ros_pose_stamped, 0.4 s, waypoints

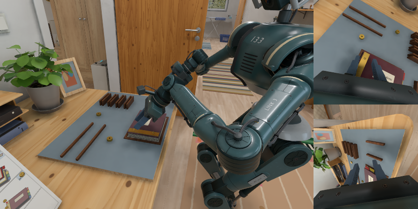R 426 -109 898, 70 9 -71, -70 -10 -70, 40. L 522 173 853, 61 1 -79, 12 -99 8, 36. Base. Camera 401 742 1255, 8 -87 -48, -99 -10 3
right_pose: {position: {x: 0.4259, y: -0.1094, z: 0.8977}, orientation: {x: -0.697, y: 0.608, z: -0.254, w: 0.285}}
right_gripper: {position: 0.0401}
left_pose: {position: {x: 0.5223, y: 0.1732, z: 0.8534}, orientation: {x: 0.945, y: 0.070, z: 0.320, w: 0.019}}
left_gripper: {position: 0.0360}
base: {forward: 0.0000, left: 0.0000, turn_left: 0.000}

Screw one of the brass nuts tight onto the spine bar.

right_pose: {position: {x: 0.4261, y: -0.1096, z: 0.8976}, orientation: {x: -0.697, y: 0.608, z: -0.253, w: 0.285}}
left_pose: {position: {x: 0.5725, y: 0.1624, z: 0.8544}, orientation: {x: 0.943, y: 0.273, z: 0.188, w: 0.013}}
